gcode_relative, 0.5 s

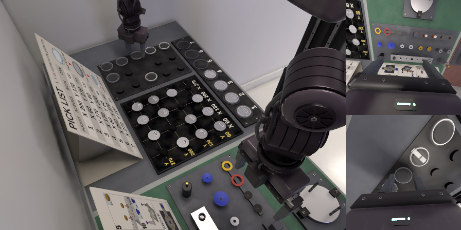R 386 -469 33, 0 0 -100, -70 71 0, 50. L 417 285 236, 0 0 -100, 0 100 0, 110. Base. Camera 658 396 742, -28 -55 -79, -88 47 -2

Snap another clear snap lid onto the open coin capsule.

T1 G91 G1 X-48.4 Y54.0 Z24.5 A0.2 B0.1 C0.0 S39.9
T2 G91 G1 X-0.4 Y-0.1 Z0.2
